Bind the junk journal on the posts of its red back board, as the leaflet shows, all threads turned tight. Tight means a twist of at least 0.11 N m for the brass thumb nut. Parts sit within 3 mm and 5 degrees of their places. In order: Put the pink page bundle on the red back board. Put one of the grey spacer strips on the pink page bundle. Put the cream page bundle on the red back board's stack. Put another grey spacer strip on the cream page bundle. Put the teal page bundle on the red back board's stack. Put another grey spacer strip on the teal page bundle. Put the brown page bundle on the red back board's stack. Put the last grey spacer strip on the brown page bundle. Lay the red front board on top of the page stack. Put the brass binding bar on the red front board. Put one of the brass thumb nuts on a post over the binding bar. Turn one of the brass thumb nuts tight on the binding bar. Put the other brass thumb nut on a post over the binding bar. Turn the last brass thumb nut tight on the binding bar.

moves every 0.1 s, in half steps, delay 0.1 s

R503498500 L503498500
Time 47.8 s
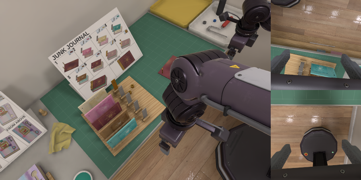C558 R578653375500600500563500578110e665623365 L510632289500600500437500422110e554527239

hold
L503496497
L502494493501496501500
L500494489501494501500
L496494484501492501500
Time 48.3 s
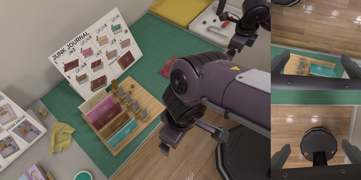C558 R578653375500600500563500578110e665623365 L510632288500600501439500421110e555527238

L495492480501490501500e506498492
L495492477503488503500e509496489
L496494476504488502500e510502482
L498494474504486502500e510506479
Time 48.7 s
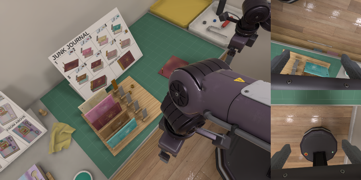C558 R578653375500600500563500578110e665623365 L508631283499600503446502416110e557527234

L498494472506484500500e512508478
L499498473507482502500e515512475
L501500475508482500500e515516475
L506504478509482497500e515518475
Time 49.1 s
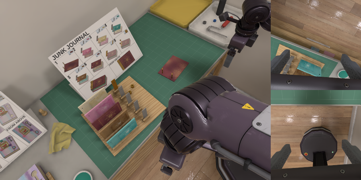C558 R578653375500600500563500578110e665623365 L507631278498600508457507410110e561531227

L508508482509482497500e512520478
L510512488511482497500
L514514495513482496500
L518518505513482493500e510538479
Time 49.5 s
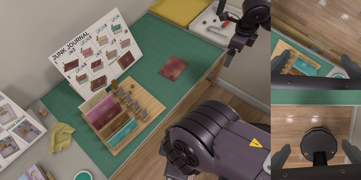C558 R578653375500600500563500578110e665623365 L508634275499599517471516406110e564537221

L521520513513484493500e506542486
L523522525514488492500e505550487
L524522537514490492500e502556487
L527524549516490491500e497558497
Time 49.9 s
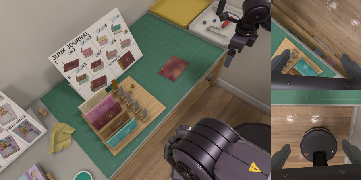C558 R578653375500600500563500578110e665623365 L512639280503596527482527405110e566546218

L528522559516494491500e494560503
L529518569516498491500e488562511
L529512580514500492500e487558518
L529506588514502492500e481552526
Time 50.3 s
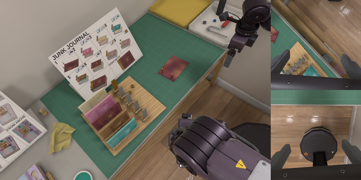C558 R578653375500600500563500578110e665623365 L517643296509592538487539409110e564558220

L532504591513506490500e475544535
L530496596511508495500e471538542
L531490597510510496500e469532546
L534488594507512496500e468522550
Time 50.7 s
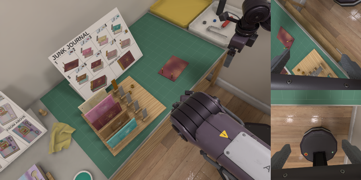C558 R578653375500600500563500578110e665623365 L524643317516588545484548414110e558566228

L534484589504514499500e465516556
L536482584503516500500e465508558
L539484576500518500500e466500560
L538486563496518501500e466490563
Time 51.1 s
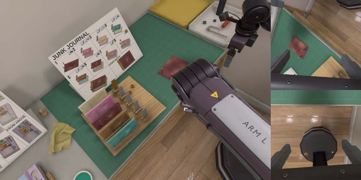C558 R578653375500600500563500578110e665623365 L531640335523587545474549417110e551567240

L535490552493520504500e470480559
L533492543490520507500e473476559
L527494532488520508500e476474559
L521494522487518510500e479468556
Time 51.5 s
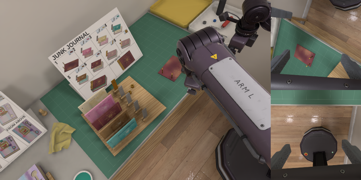C558 R578653375500600500563500578110e665623365 L538639345525591534460542419110e545562252

L515494513486516511500e482464553
L508494506484516512500e484464553
L499492501483514514500e490458551
L492490497484512515500e493456545
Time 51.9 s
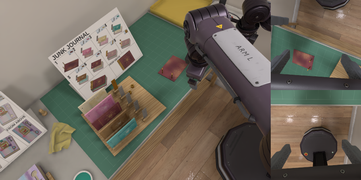C558 R578653375500600500563500578110e665623365 L539638347520596520447528420110e542553263

L487488493485508514500e495460535
L486488491485506514500e496466531
L485488490487506515500e499466528
R503498500 L483486488488506514500e502462528
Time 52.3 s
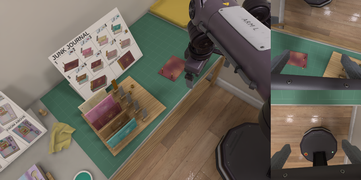C558 R578653375500600500563500578110e665623365 L535636345510599509440513421110e541545269

L483486488488504511500e502470526
L485486490490504510500e502476520
L486488491494502508500e502482517
L490490493496502507500e502484514
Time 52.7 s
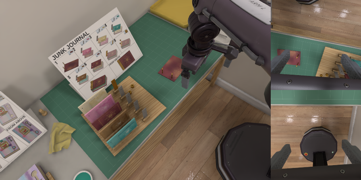C558 R578653375500600500563500578110e665623365 L531633343502600502437503422110e542539272

L494492494496502504500e502486514
L500496497497500503500e501496510
hold
L503498500
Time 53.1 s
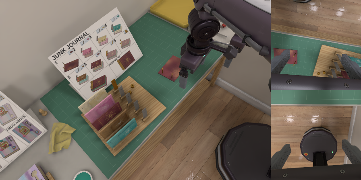C558 R578653375500600500563500578110e665623365 L529632342500600500437500422110e542538273

hold
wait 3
L506498500
L508496500
hold
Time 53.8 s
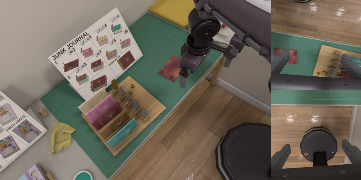C558 R578653375500600500563500578110e665623365 L530632342500600500437500422110e542537273

hold
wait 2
R501496501500500503500
R496494501500500508500
R490488504502500514500
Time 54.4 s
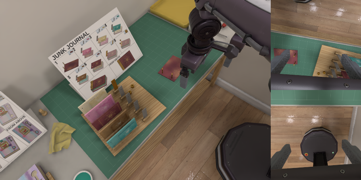C558 R577653375497600500563502578110e666624365 L530632342500600500437500422110e542537273

R483480505504498521500
R474468502505494528500
R455446488513478534500
R440430469523458533500
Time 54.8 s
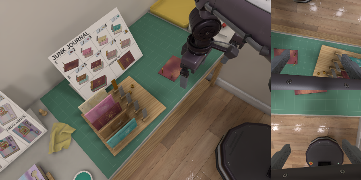C558 R570645375477597504555509583110e668624365 L530632342500600500437500422110e542537273

R438426452529446528500
R444426438533440524500
R448426425539436524500
R457428414542432524500
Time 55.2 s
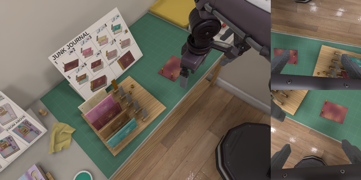C558 R557629361455588513513492599110e661621372 L530632342500600500437500422110e542537273

R467434404546428522500
R480442395552422523500
R494456387555418520500
R504480397560422514500
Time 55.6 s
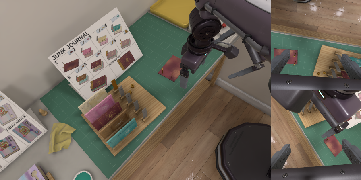C558 R551617338433574512462453580110e653615381 L530632342500600500437500422110e542537273

R503512434566434509500
R493542487568448502500
R487554527571458496500
R485536536572456498500
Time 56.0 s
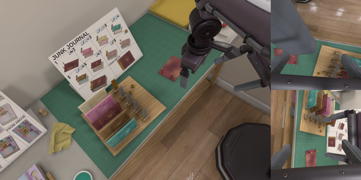C558 R550624332426565519440424524110e642602394 L530632342500600500437500422110e542537273

R487492512574438502500e468428550
R496462482576424502500
R511456468578420501500
R519466474582420499500
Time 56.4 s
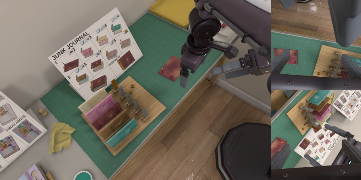C558 R548620332417555513446428456110e636590401 L530632342500600500437500422110e542537273

R526480489584426498500e479406533 L503498500
R532492505584432495500e488412528
R536502521582438491500e490410521
R537506534582442488500
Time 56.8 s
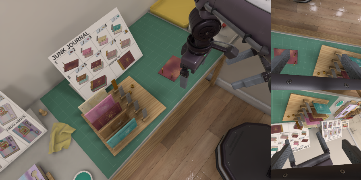C558 R555617331416554500491486401110e631564409 L530632342500600500437500422110e542537273

R538506543580448488500
R538506555577454488500e503414506
R537506565573460486500e504414502
R534502570567466483500
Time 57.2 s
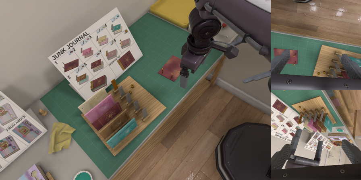C558 R562619343421561504529542414110e631545410 L530632342500600500437500422110e542537273

R533498573561470483500
R532494572557474485500e513442499
R529492569551480484500e510446493
R525490561544484486500e510450490
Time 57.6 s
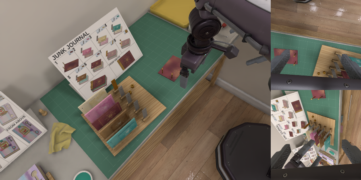C558 R569619359427566517550569448110e633532410 L530632342500600500437500422110e542537273

R523488553537488487500e511460495
R520488544530490488500e511470497
R517490536523492492500e510476499
R515492527516496493500
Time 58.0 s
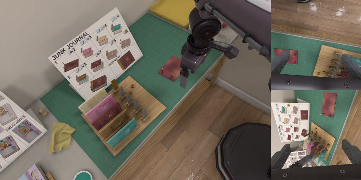C558 R572616370431567527560574470110e636524409 L530632342500600500437500422110e542537273

R509494516510498496500
R506498506
hold
hold
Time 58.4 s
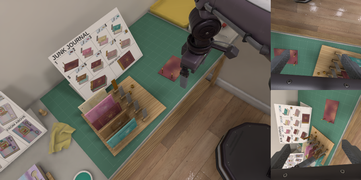C558 R573616372432567529562574474110e636523408 L530632342500600500437500422110e542537273

hold
hold
R504498499
R507496499
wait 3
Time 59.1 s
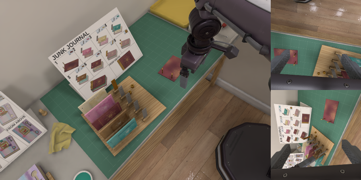C558 R574616372432567529562574474110e636523408 L530632342500600500437500422110e542537273

B502502500
B506508500
R501500499 B511516500
B517524499
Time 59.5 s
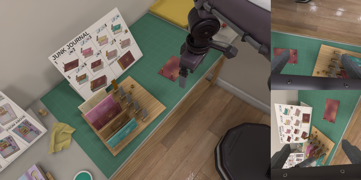C558 R571615371431567529561574474110e632523407 L527632342500600500437500422110e538537272

B522530499
B526537499
B530542500
B533546499
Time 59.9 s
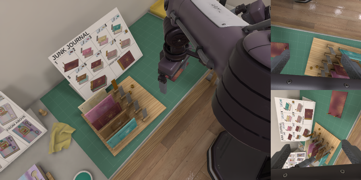C558 R551616366432567529562574473110e614523402 L507632337500600500437500422110e519537268

B536550499
B537552499
B539554499
B540555499
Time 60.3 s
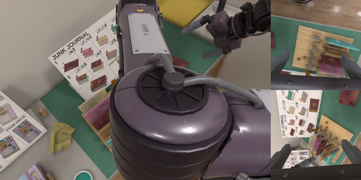C558 R524616359432567529562574473110e587523395 L480632329500600500437500423110e492537261

B539555499
B538553499
B536551499
B534547499
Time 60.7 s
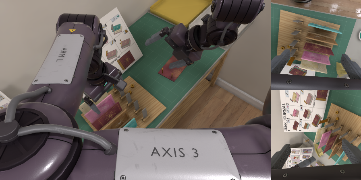C558 R499616352432567530562574473110e565523389 L455632323500600500436501423110e470537255

B531543499
B527538499
B523532499
B518525499
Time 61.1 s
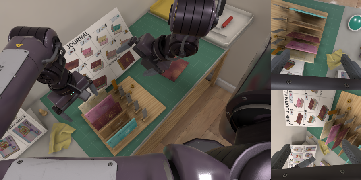C558 R475616346432567530562574473110e539523382 L431632317500600500436501423110e443537248

B513519500
B508511500
hold
hold
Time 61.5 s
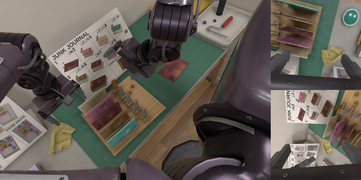C558 R469616344432567530562574473110e532523381 L424632315500600500436501423110e436537247

hold
hold
hold
hold
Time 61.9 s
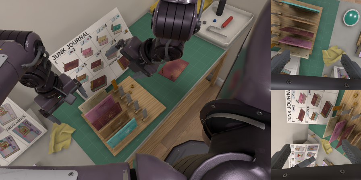C558 R470616345432567530561574473110e532523381 L426632316500600500436500423110e437537247

hold
hold
hold
hold
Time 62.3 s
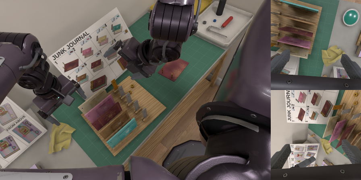C558 R469616345432567530561574473110e532523381 L425632316500600500436500423110e437537247

R504500499 L503500500
R501510499e503512503 L501510499e500512506
R501524499e503528503 L501524499e500526506
R503538500e503540506 L503536500e500540506
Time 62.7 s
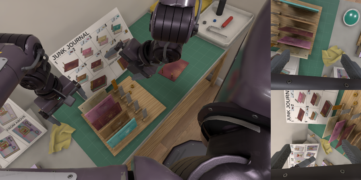C558 R469619345432567530561574473110e532526380 L425635315500600500436500423110e437540247

R504548502e498548504 L504546502e498546507
R506546500e498546504 L506546500e498546507
R504538499e501540501 L503540500e500540506
R504536499e503540503 L504536499e500540506
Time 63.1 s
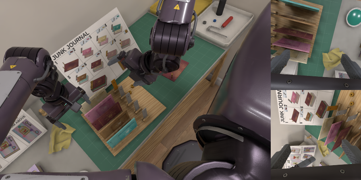C558 R469629345432567530561574473110e531535380 L425645316500600500436500423110e436549247

R504536499e503540503 L504536499e500540506
R504538499e503540503 L503538500e500540506
R503536500e504540504 L503534500e500540506
R503524500e508532506 L503524500e501534504
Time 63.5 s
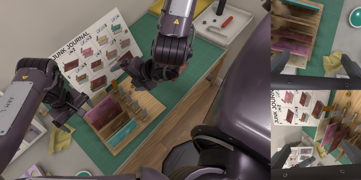C558 R469637345432567530561574473110e532544380 L425654316500600500436500423110e436558247

R503510500 Le501518504
hold
hold
hold
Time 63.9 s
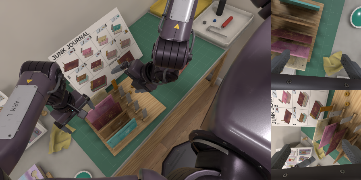C558 R469639345432567530561574473110e532546381 L425655316500600500436500423110e437560247

hold
R504498496 L504500504501510499460
R507498493 L507500507504526499460
R509498492 L508502512506546497460
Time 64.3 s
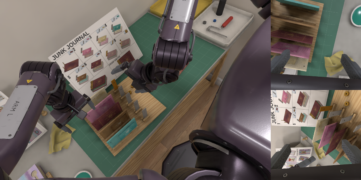C558 R470639344432567530562574473110e532546380 L425655316501600502429502429110e437560246

R509498492 L511502514507562499500
L512502519509570497500e501494513
L514500520510574496460e502490514
R503500500 L512500522511576497460e502492514
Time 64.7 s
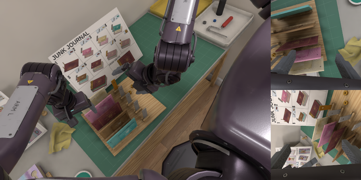C558 R470638343432567530561574473110e531546379 L427656320505600506406507467078e437559247

L512502519511578497460e502492517
L512502519513578499470
L514502520516576502500
L514500520517574503500
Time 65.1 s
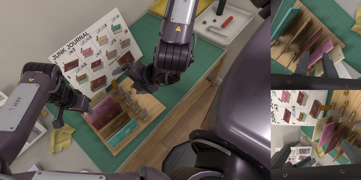C558 R470639343432567530561574473110e531546379 L429657325512599511406507534026e437557250

L514500520517574503500e498510507
L511500520517576503500
L512502519520576503500
L512502519521574505500e500506511
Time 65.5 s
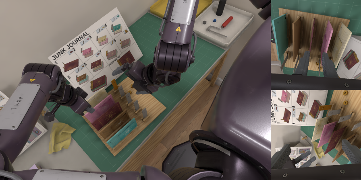C558 R470639343432567530561574473110e531546379 L432657329518597516440498580026e437558251

L514500520521574508500e498508510
L514500520522574509500
L512500522524574511500
L512502519525572509500e500512511
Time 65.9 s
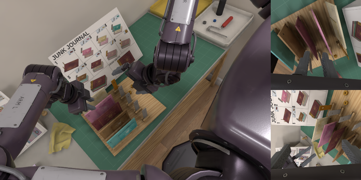C558 R470639343432567530561574473110e531546379 L434658334522595521493480598026e437558252

L512500519525572509500
L511500517524572511500e498514513
L512500519527572513500
L514502520529570513500
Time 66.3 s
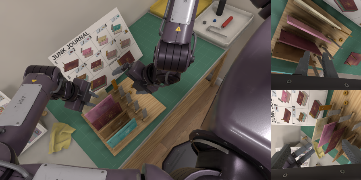C558 R470639343432567530561574473110e531546379 L435658337527593524540466585026e437560253

L514500520529570513500e500510511
L512500519531570515500e500512511
L512502519531570515500e500506511
L512500519532570516500e501508516
